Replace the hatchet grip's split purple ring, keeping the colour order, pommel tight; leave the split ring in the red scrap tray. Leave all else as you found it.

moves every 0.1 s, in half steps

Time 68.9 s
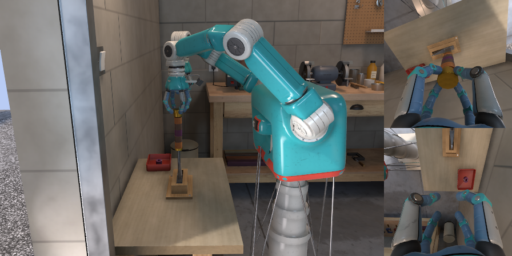C515 R490557617500600500428500569043t500472623i529500623m500529623r472500623e526524676 L487566560500600500545500411033t500523623i524500623m500476622r477500622e539502510

L502496500500574500500t500486493i482500491m500517492r519500491
L502496500500606500500i482500492r519500492
L502496500500616500500t500486494r518500492
L502496500500618500500t500485493i481500491m500518491r519500491
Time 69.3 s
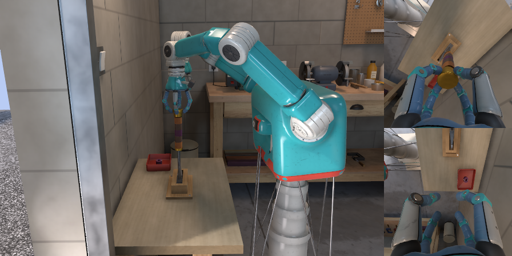C515 R490557617500600500428500569043t500472623i529500623m500529623r472500623e526524676 L487566560500600500477500403033t500523623i524500623m500476622r477500622e535506505

L502496500500618500500t500484493i480500490m500520491r521500490
L502496500500620500500
L502496500500618500500e483520488
L504496500500618500500
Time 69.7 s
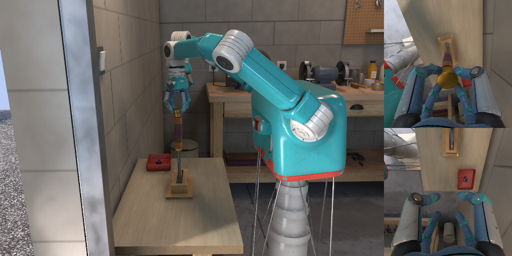C515 R490557617500600500428500569043t500472623i529500623m500529623r472500623e526524676 L487566560500600500410500456033t500523623i524500623m500476622r477500622e530511502

L504496500500620500500
L502496500500620498500
L502496500500618498500
L502496500500618500500e487520491
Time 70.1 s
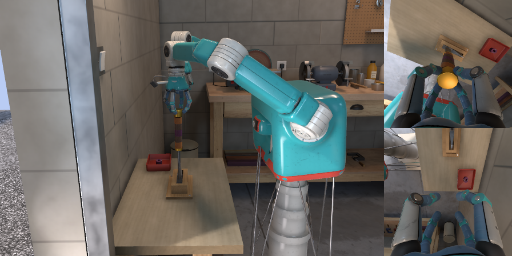C515 R490557617500600500428500569043t500472623i529500623m500529623r472500623e526524676 L487566560500600500410500544033t500523623i524500622m500476622r477500622e526517499

L502496500500618500500t500485493i481501491m499519491r520501491
L502496500500618500500
L502498500500618500500
L502498500500618500500
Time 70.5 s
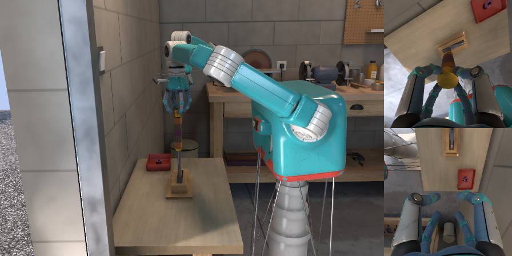C515 R490557617500600500428500569043t500472623i529500623m500529623r472500623e526524676 L487566560500600500477500597033t500523623i524500623m500476622r477500622e523521497

L502496500500618500500e490516497
L502498500500620498500
L504498500500620498500
L502498500500618500500
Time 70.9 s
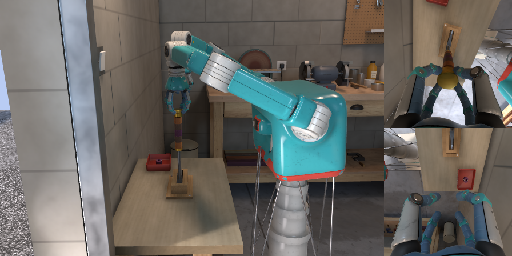C515 R491557617500600500428500569043t500472623i529500623m500529623r472500623e526524676 L487566560500600500562500578033t500523623i524500622m500476622r477500622e521526497

L502498500500618500500
L502496500500618500500
L502498500500620500500e494514501
L502498500500618500500t500492497i490501496m499510496r511501496
